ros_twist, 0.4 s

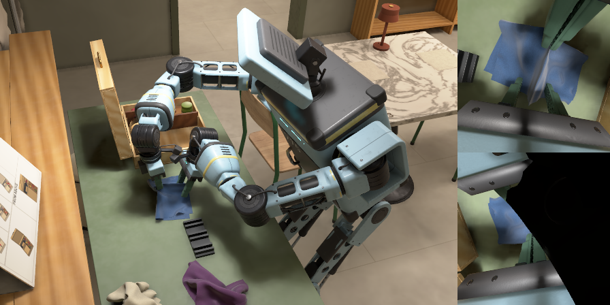R 535 -174 69, -14 2 -99, 7 100 1, 2. L 457 -163 35, 37 -2 -93, -6 -100 0, 46. Base. Camera 888 1020 1192, -35 -70 -62, -90 43 3

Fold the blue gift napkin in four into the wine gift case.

right_twist: {linear: {x: 0.000, y: 0.000, z: 0.000}, angular: {x: 0.00, y: 0.00, z: 0.00}}
right_gripper: {position: 0.006}
left_twist: {linear: {x: 0.005, y: 0.003, z: -0.040}, angular: {x: 0.00, y: 0.00, z: 0.00}}
left_gripper: {position: 0.045}
cmd_vel: {linear: {x: 0.000, y: 0.000}, angular: {z: 0.000}}
